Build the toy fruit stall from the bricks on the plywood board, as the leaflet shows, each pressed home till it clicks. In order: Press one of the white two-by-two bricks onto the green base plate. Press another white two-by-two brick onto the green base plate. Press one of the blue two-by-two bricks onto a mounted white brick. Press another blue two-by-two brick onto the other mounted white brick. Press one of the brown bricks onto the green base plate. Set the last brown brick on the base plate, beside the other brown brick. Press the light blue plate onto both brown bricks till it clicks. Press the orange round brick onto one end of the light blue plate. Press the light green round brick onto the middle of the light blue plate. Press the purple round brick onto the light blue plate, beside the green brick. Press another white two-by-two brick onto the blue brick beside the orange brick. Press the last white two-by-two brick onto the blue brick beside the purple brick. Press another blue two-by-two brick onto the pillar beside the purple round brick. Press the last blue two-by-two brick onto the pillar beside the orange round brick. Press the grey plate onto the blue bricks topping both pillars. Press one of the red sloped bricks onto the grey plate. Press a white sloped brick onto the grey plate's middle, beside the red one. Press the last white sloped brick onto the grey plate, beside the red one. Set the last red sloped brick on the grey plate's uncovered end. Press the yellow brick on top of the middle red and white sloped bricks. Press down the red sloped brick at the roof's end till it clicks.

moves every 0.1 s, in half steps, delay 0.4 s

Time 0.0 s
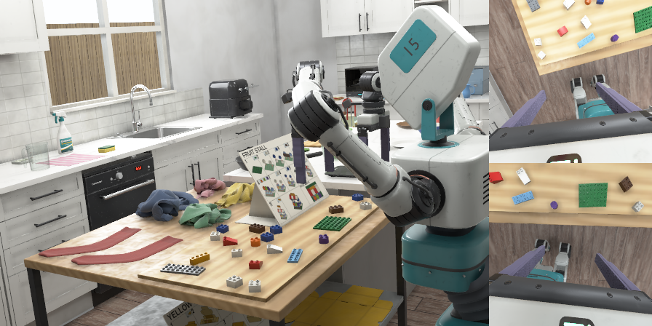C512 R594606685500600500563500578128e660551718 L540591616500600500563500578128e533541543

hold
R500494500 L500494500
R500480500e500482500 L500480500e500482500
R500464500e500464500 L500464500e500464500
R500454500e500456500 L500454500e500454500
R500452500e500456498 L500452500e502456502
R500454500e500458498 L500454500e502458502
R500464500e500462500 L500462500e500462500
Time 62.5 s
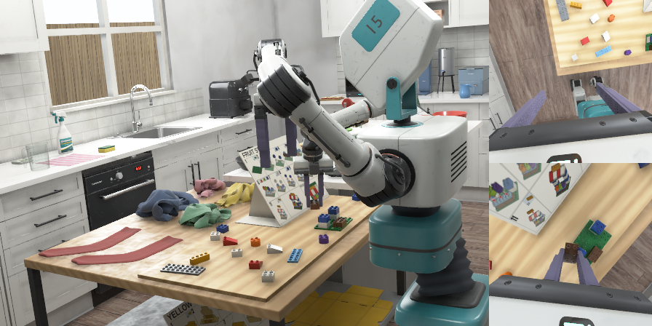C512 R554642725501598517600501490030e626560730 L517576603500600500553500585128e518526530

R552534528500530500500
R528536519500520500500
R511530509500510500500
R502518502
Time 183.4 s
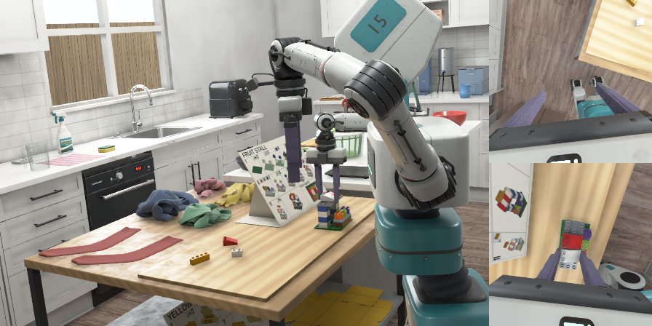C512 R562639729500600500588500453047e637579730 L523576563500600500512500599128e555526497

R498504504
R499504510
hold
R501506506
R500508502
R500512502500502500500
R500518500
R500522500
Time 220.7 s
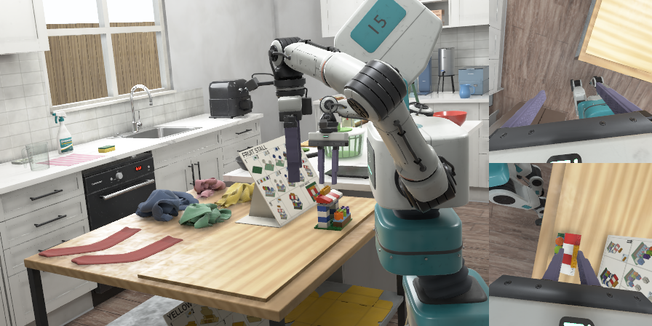C512 R564625728492598485412500547055e642575727 L523576563500600500512500599128e555526497

R518480466e515488488
Re504498498
R502500498
hold
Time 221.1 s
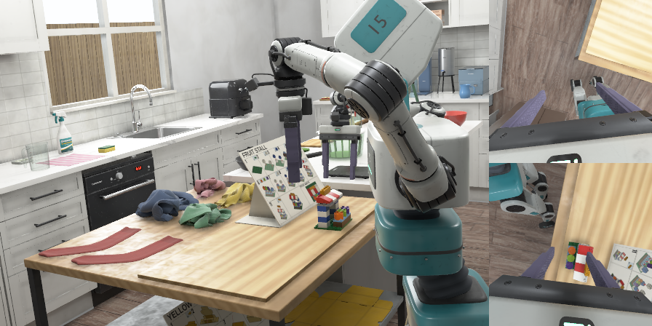C512 R572617715491599486412499547080e649573722 L523576563500600500512500599128e555527498

hold
R483516506504500498493
R465534512507500495482
R450550520511500493500
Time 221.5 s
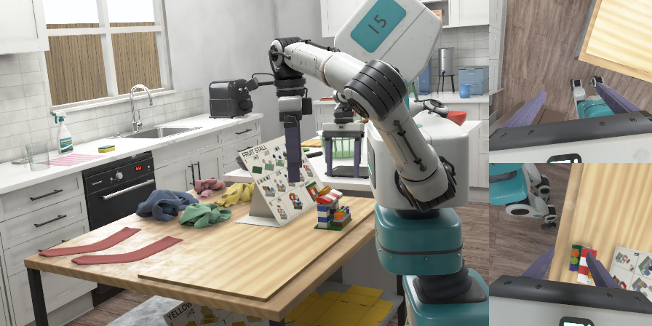C512 R573616713492599485412500547080e650572722 L523576563500600500512500599128e555526497

R442556523515500492500
R451544526515500494500
R467528526511500495500
R481518526508500497500
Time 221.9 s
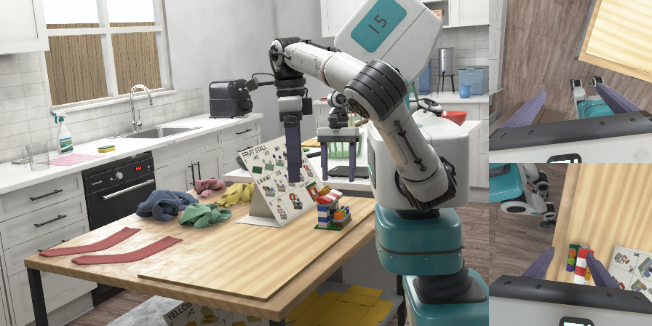C512 R566623716495599490412501547068e643571726 L523576563500600500512500599128e555526497

R489514525506500499500
R496508515504500500500
hold
R500500500
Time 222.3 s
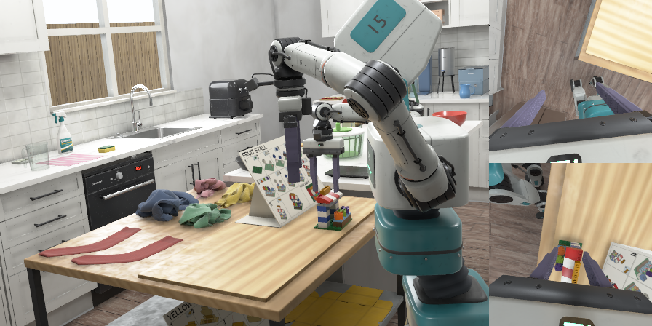C512 R558630721500600498412501547062e632572731 L523576563500600500512500599128e555526497

hold
hold
R502514500
R506526499
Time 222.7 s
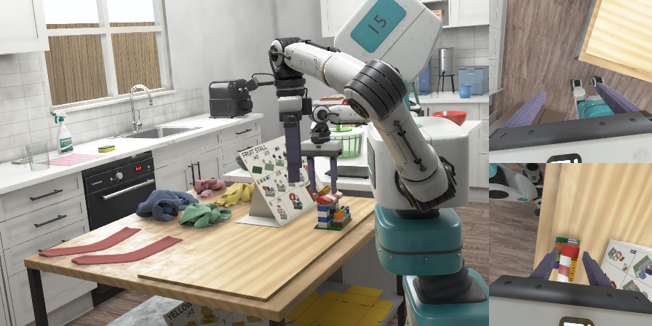C512 R557631723500600500412500547062e632572732 L523576563500600500512500599128e555526497

R506532499
R502530500e504506500
R500520500e500506500
R498510498
R500504500
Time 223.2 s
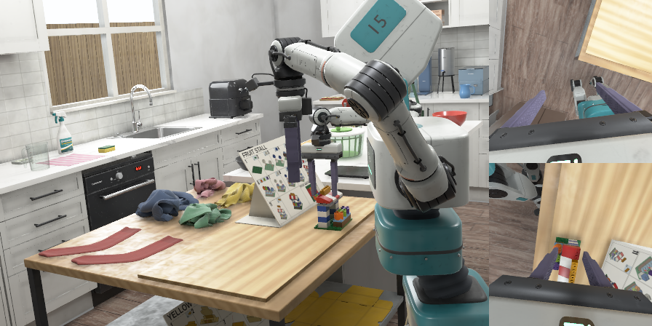C512 R558635723500600500412500547062e633571731 L523576563500600500512500599128e555526497

R500502500
hold
R500500500500500500473
hold
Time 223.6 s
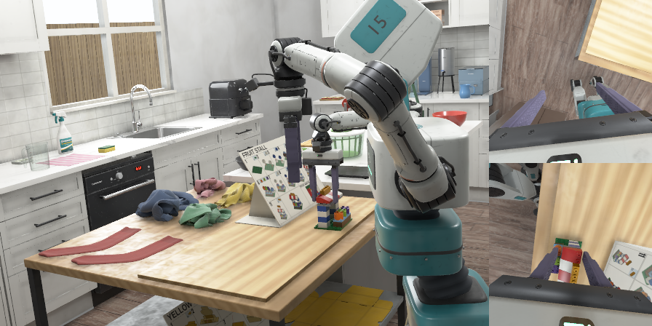C512 R558639723500600500412500547062e633572731 L523576563500600500512500599128e555527497

hold
hold
hold
hold
hold
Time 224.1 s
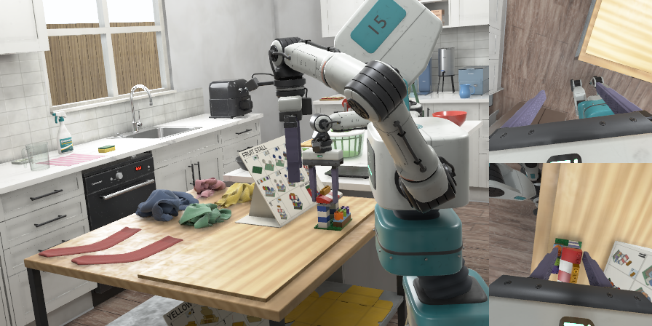C512 R558639723500600500412500547062e633572731 L523576563500600500512500599128e555526497

hold
R500502500
R500504500
R500508500
R500514500
R500518500
R500524500
R500526500
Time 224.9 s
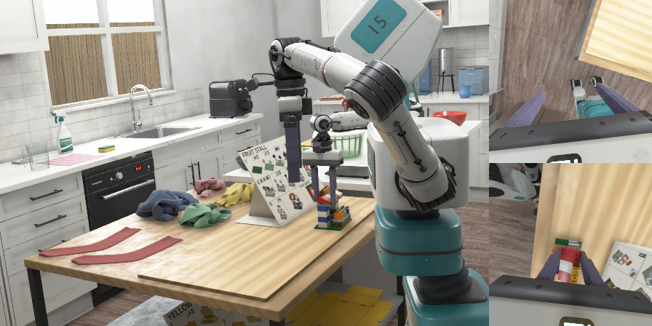C512 R558639723500600500412500547047e633572731 L523576563500600500512500599128e555526497

R500530500
hold
R500528500
R500516500
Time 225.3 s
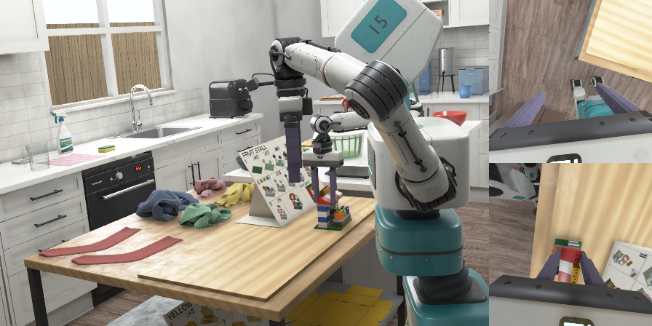C512 R558640723499600500412499547047e633572731 L524576563500600500512500599128e555526497

R500504500
R500502500
R500500500
hold
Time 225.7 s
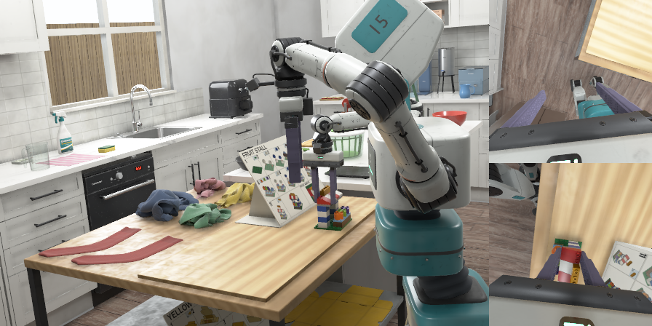C512 R558640723499600500412499547047e633572731 L524576562500600500512500599128e555527497

hold
R500502500500500500510
R500502500500500500507
hold
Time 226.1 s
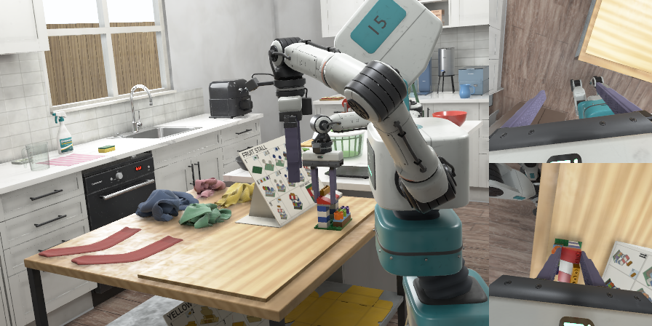C512 R558640723500600500412500547047e633572731 L523576563500600500512500599128e555527498

hold
R500500500
hold
R500486500
R500464500
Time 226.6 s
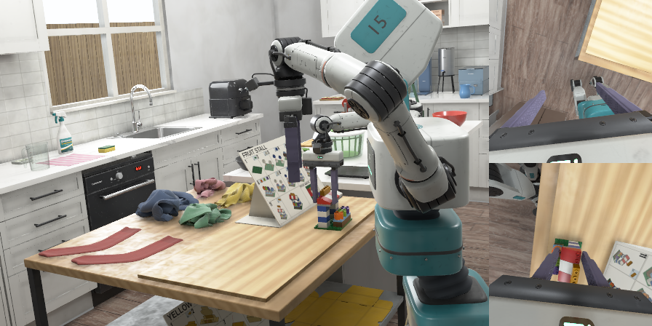C512 R558640723500600500412500547057e633572731 L523576563500600500512500599128e555526498

R500448498
R500446498
R490468485500500498512
R476502466
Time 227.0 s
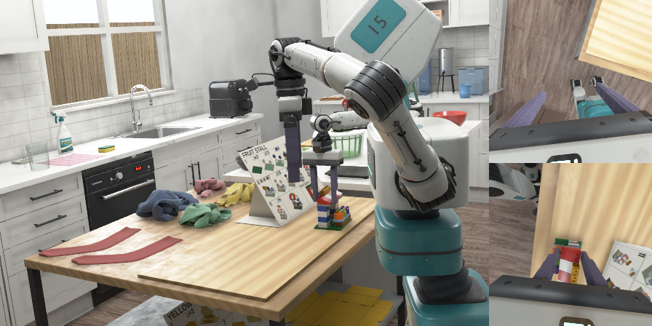C512 R558636723500600500412500547054e633572731 L523576563500600500512500599128e555526497

R469522453500500500521
R467516453
R465494454500500500505
R458468452
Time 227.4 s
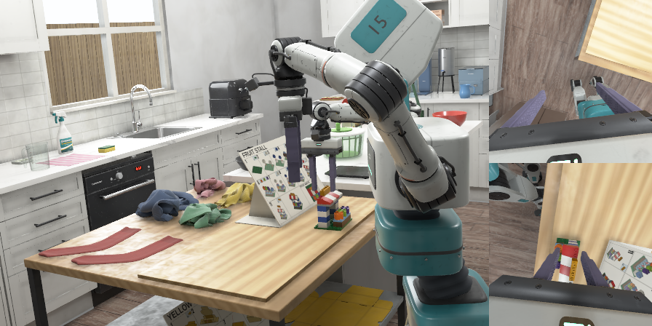C512 R556630719500600500412500547060e629573733 L523576563500600500512500599128e555526497

R457456455
R464460464
R477472476
hold
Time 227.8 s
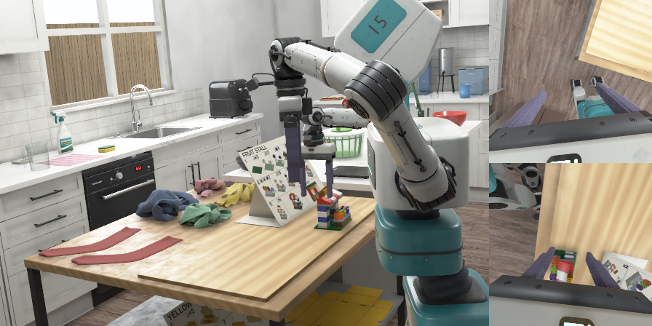C512 R548628709500600500412500547080e616578736 L523576563500600500512500599128e555526498

hold
hold
R500500500
hold
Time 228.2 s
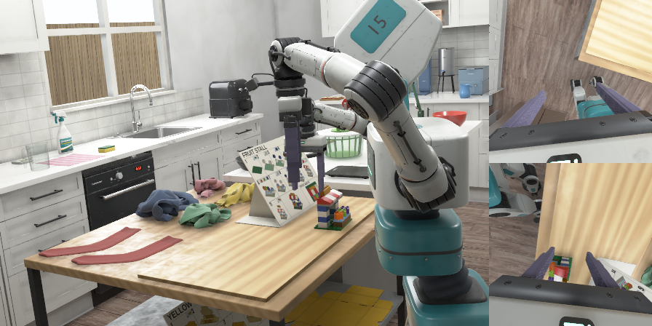C512 R543622703500600500412500547080e604582737 L523576563500600500512500599128e555526498

hold
hold
hold
hold
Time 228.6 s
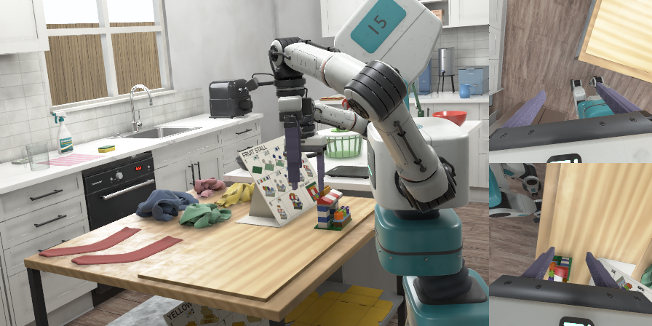C512 R543622703500600500412500547080e604582737 L523576563500600500512500599128e555526497

hold
hold
hold
hold
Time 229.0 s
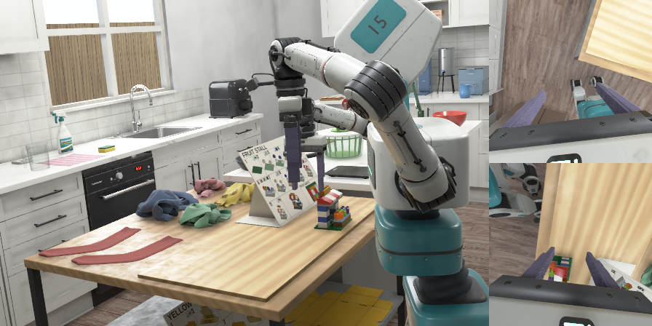C512 R543622703500600500412500547080e604582737 L523576563500600500512500599128e555526497

hold
hold
hold
hold
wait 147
done
